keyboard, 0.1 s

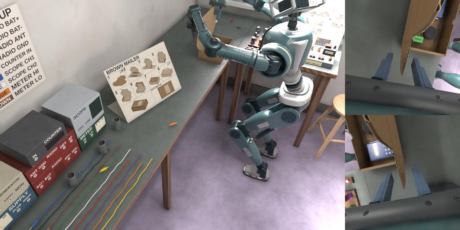R 301 891 1947, -15 94 -31, -89 1 45, 40. L 159 891 1670, 16 94 30, 89 0 -46, 40. Base. Camera 1083, 0 69 72, 100 0 0

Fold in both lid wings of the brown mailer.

R> a1 f6 s2 L> d1 f7 w2
